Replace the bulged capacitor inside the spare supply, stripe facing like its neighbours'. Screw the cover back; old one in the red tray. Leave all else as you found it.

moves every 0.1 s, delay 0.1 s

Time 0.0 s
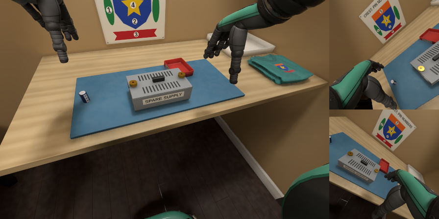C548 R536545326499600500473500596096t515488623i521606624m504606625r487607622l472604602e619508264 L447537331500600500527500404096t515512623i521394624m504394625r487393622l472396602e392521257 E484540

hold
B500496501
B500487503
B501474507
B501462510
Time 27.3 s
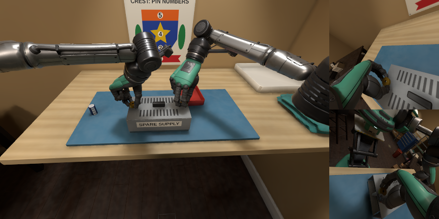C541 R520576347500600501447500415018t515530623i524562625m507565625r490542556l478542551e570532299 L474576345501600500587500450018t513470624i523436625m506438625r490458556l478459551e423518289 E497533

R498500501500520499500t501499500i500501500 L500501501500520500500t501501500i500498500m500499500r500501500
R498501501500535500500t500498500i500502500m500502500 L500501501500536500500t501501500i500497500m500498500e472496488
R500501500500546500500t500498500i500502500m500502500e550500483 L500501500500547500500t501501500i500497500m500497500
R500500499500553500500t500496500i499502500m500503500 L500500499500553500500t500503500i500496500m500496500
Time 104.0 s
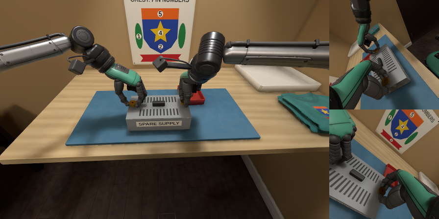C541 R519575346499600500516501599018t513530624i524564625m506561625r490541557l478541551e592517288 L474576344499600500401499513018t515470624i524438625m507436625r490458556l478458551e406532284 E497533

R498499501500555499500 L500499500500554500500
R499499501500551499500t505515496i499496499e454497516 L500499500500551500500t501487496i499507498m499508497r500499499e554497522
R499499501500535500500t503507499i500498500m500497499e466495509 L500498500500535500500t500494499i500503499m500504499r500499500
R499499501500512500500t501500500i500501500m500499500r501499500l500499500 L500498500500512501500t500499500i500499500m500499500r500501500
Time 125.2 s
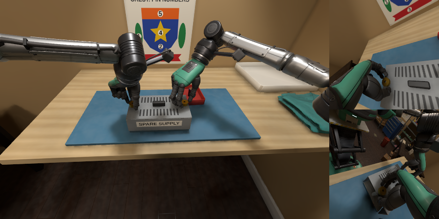C541 R519575346499600500428500431028t515525624i523567626m506568626r490540566l479539560e576534298 L474575345500600500572500430028t515475624i524432626m506431625r490460566l478461559e420512286 E497533

R500499500500477499500t500504500i500497500m500496500 L501501499499477500500t500496500i500504500m500505500
Rt500501500m500499500 Lt500501500i500501500m500501500
Rt500506499i500496499m500497499r500500499l500500499 Lt501495499i499504499m500502499
Rt500511497i499493497m500494497r500500497l501500497 Lt501488497i499506498m500504498r500500497l501500498
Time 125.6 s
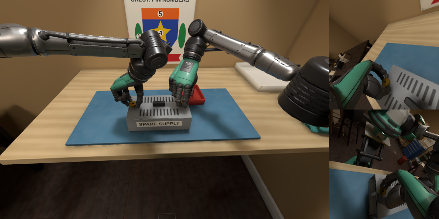C541 R519575346499600500451500413022t516527625i524564626m506565626r490540566l479539560e569533299 L474575344500600500589500454023t515473624i524436626m506436625r490460566l478461559e425513288 E497533

Rt501514496i499492497m500493497 Lt501485496i498508497m500505498
R500499500t501515495i499492497m500493496r500500497l501501497 Lt501489497i499507498m500504499r500500497l501500497
R500499500500505499500t502522492i498488496m499489495r500500497l501500497 L500500499500504500500t502483495i498510497m499506498r500500497
R500500500500511499500e511498498 L500501499500510500500t502482494m499507497l500500498e494495498
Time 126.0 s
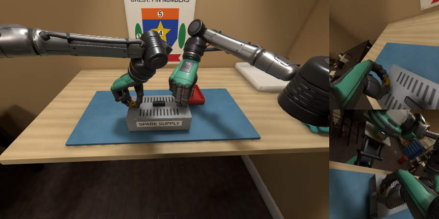C541 R519576346500600500450500413019t516529624i524563625m507563625r490540562l479540556e570533299 L475576344500600500588500453019t515471624i524437625m506437624r490460563l479461557e425513288 E497533

R500500500500523500500t501521493i498487496m499488496r500500497l500500498 L500501499500521500500t502480494i498513496m500509497r500500497l500500498
R500501500501536500500r500500497l500500498 L500501499500533500500t502479493i498514495r500500497l500499498
R500501500501546500500t501518494i498489497m500489496l500500498e550501483 L500501499500542500500t502476492i498516495m500510496l500499498e464500485
R500501501501552500500t502521493i498488496m500488495r500501498l500501498 L500501499500548500500t502475490i497517494m499511495r500499497l500499498
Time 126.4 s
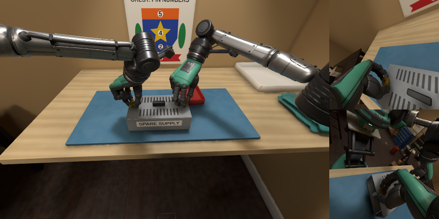C541 R519576346501600500420501440018t515530624i524562625m506563625r490540559l479539553e585533295 L474576344500600500565500424018t515470624i524437625m506438624r490460559l479460554e415512284 E497533

R500501501501555501500t502524491i498487495m500487494e548495474 L501501499500550500500l500499498e461507477
R501501501501556501500t502526490i498486495 L501501499500550499500t502475491l500499498
R501501501501553500500r499501499l500501499 L500501499500548499500t502476491r500499499
R501501502501550500500e522484481 L500501498500546499500e474513483
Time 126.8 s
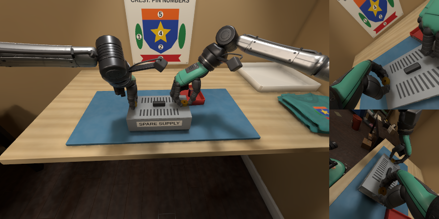C541 R519576346501600500401501516017t515530624i525561625m507563625r490541557l479540552e602530284 L474576345500600500499500400017t515469624i523436626m505438624r490459557l478459551e399517275 E497533

R501501502501548500500 L500500498500544500500
R502501502501547500500t503526490r500502499l500501499 L501500499500543500500r499498499
R502501502502547500500 L501500499500542499500
R502501502502548500500e490483504 L500500499500543499500
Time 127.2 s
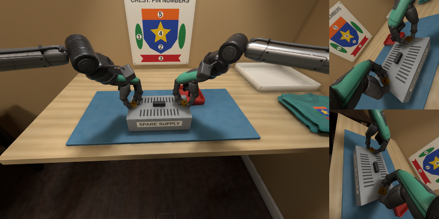C541 R519576346500600499435501576017t516530624i525561625m507563625r490542556l478542551e605523280 L474576344499600500439499421017t514469623i523436626m505437624r490457556l478458551e394523272 E497533

R502500502501549500500 L500500499500544499500
R502500502501549499500 L501499499500544499500
R502500502501548499500e468487518 L501499499500544500500e518513519
R502500501501546499500 L501499499500543500500
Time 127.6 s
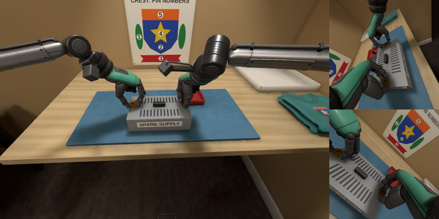C541 R519576346499600499499501600017t516529624i525561625m507563625r490543556l478542550e596518286 L474577344500600500404500472017t514469624i523436626m505437624r490457556l478458551e398530277 E497533

R502499501501545499500 L501499499500541500500
R501499501501545499500e460495517 L501499499500541500500e532505523
R501499500500543499500 L501499499500539500500t500476491
R501499500500533499500t505527490i497490496 L500499499500530500500
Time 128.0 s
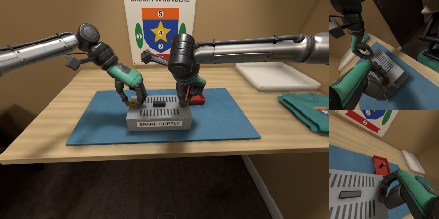C541 R519576346499600500561500579017t514529624i524559625m507563625r490543556l478542550e580515293 L474576344500600500405500532017t518470624i523436626m505439624r490457556l478458551e411532286 E497533

R501499499500522499500 L500499498500520500500t496475491m501508496
R501499499500490500500 L500499499500491500500
Lt494476491
R501499498
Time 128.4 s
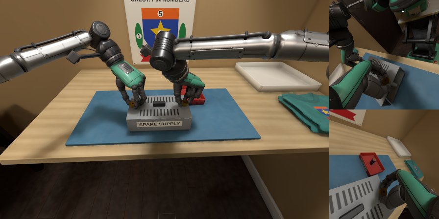C541 R519576346499600500569501572017t515529624i523560625m507562625r490543556l478542550e580516293 L474576344500600500409500541017t517469624i524437626m505438624r490457556l478458551e411533286 E497533

hold
hold
R501499499500504499500t503518494i499493498m499491497e494497501 L501499499t498488496i499508497m500505498
R501499499500510499500e489498503 L501498499t501500500i500501500m500501500
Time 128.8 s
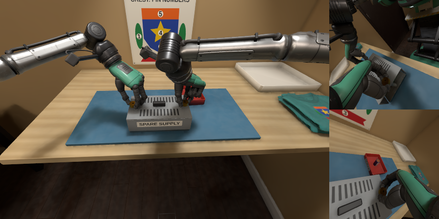C541 R519576346499600500569501573017t516530624i523560625m507563625r490543556l478542550e579516293 L474576344500600500408500540017t516469624i524437626m506438624r490457556l478458551e411533286 E497533

R501499499500518499500t503520493i499492497 Lt500501500i500499500m500499500
R501500499500524500500t503522492i498490496m499489495e479497504 L501497499t500501500i499498500m500498500
R501500499500527500500t504525491i498489496m499487494e474489502 Lt499501500i499498500m500498500e500496500
R501499499500526500500t504526490i498488496m499486494e475488501 Lt499502500i500497500m500497500
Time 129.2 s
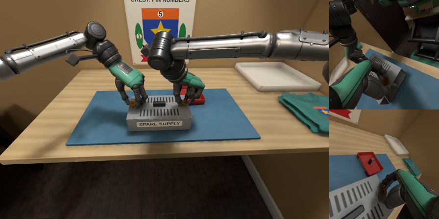C541 R519576346500600500586500550017t515530624i523560625m506563625r490543556l478542550e571513295 L475575344500600500408500540022t517473624i524435626m505436624r490457556l478458551e411532286 E497533

R501499499500520500500e480490500 Lt499505500i500495500m500494500r500502504l500501503
R501499498500513500500t505526490i498489496 L500500499t499504500r500501503
R501499499500496500500e503501500 L501499499m501496501r500502507l501502506
Re508503500 Lr500500504
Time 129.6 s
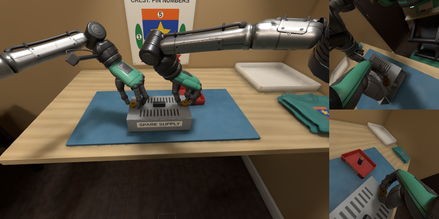C541 R519576347500600500596500528016t514530624i524560625m506563625r490543556l478542550e566512295 L475576344500600500408500540031t516477624i524430626m505431625r490458559l478459554e411532286 E497533

Lr500500504l500500503
Lr500500502l500500502
R500499499 Lr500500502
Rt503518494i499493497m500491496 Lt500501500i500499500m500499500
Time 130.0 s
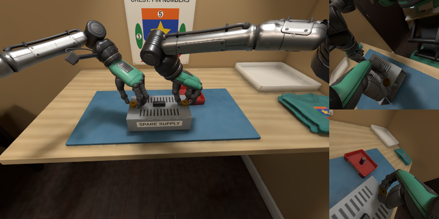C541 R519576347500600500594500535016t516530624i523560625m506563625r490543556l478542550e567512295 L475575344500600500408500540032t515477624i524430626m506430625r490459564l478461558e411532286 E497533

Rt501504499i500498499m500498499 L500499499r500500501l501500501
R500498499t500499500i500501500m500501500e498494498 L500498499r500501501
R500497499t500499500i500501500m500501500e497491497
R500495499t500499500i499502500m500502500e497491497 L500496499r500501501
R501489498t500498500i500502500m500502500 L499490499
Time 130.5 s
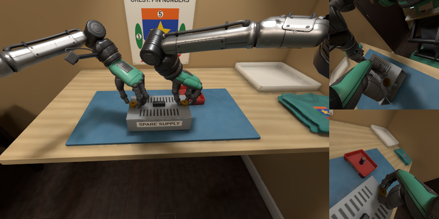C541 R519576347500600500594500535021t516527624i524562625m506565625r490543556l478542550e566510294 L475575344500600500408500540034t515478624i524429626m506429626r490460565l479461559e411531286 E497533

R504484497500498500500t500496500i500503500m500503500 L496483497500498500500t500504500i500497500m500496500
R509479494500491500500t500491500i500511500m500509500r500498504l500498504 L492479494500491500500t500509500i500491500m500491500
R514478491500485500500t500487500i500516500m500513500r500499504l500499503 L487479490500485500500t500510500i500490500m500490500
R518479489500482500500t500488500i500515500m500513500r500498507l501498506 L483480486500482500500
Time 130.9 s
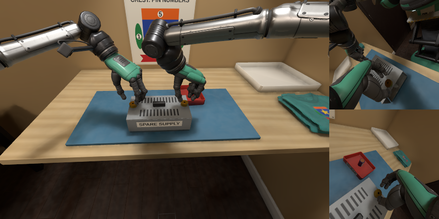C541 R522568345500600500590500543034t515521624i524569625m506571625r490542558l478541552e573505291 L472568343500600500405500532045t515483624i524423626m506423626r490460566l479461559e405529282 E497533

R520481487500482500500l501499502 L481482485500482500500e470491475
R521482487500482500500i500504500r500500503l501498503e536491480 L481482485499482500500
R521482488499482500500r500500502l501499503e535492478 L481483485499482500500
R521482488499482500500r500500502 L481483486500482500500
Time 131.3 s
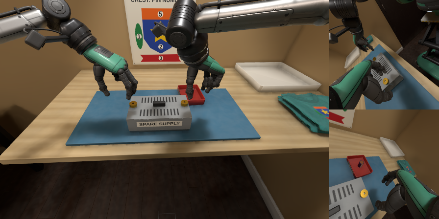C541 R530560340500600501575500566055t515512624i524581625m506582625r490541563l479539557e589501282 L464560337500600500400500505055t515488624i524418626m506418626r490460566l479461559e393525271 E497533

R520484488499484500500l500500502 L482484486500483499500
R516486490500487500500r500500502 L485487489500487499500
R510490493500491499500 L490491493499491500500
R505496497 L495496497
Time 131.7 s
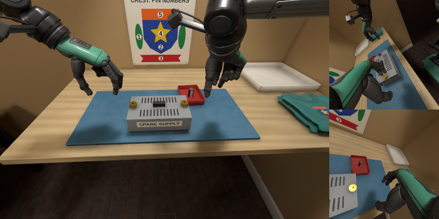C541 R538554335500600500559500581055t515511624i524582625m506582625r490541566l479539559e600502275 L457554332501600501402501482055t515488624i524418626m506418626r490460566l479461559e386524263 E497533

R501499500500499500500
R500500501 L500500500500500500500
hold
hold
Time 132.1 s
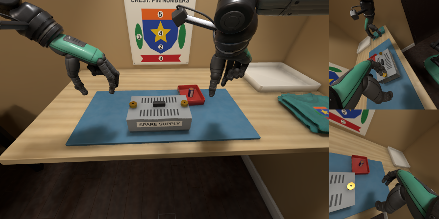C541 R538553335500600500557500582055t515511624i524582625m506582625r490541566l479539559e600502274 L456553331500600500402500480055t515488624i524418626m506418626r490460566l479461559e386524262 E497533

hold
hold
hold
hold
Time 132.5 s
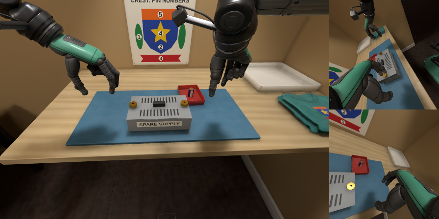C541 R538553335500600500557500582055t515511624i524582625m506582625r490541566l479539559e600502274 L456553331500600500402500480055t515488624i524418626m506418626r490460566l479461559e386524262 E497533

hold
hold
hold
hold
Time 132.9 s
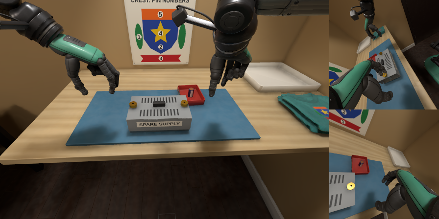C541 R538553335500600500557500582055t515511624i524582625m506582625r490541566l479539559e600502274 L456553331500600500402500480055t515488624i524418626m506418626r490460566l479461559e386524262 E497533

hold
hold
hold
hold
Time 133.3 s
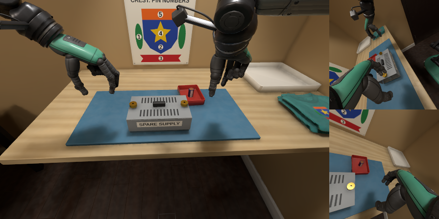C541 R538553335500600500557500582055t515511624i524582625m506582625r490541566l479539559e600502274 L456553331500600500402500480055t515488624i524418626m506418626r490460566l479461559e386524262 E497533

done
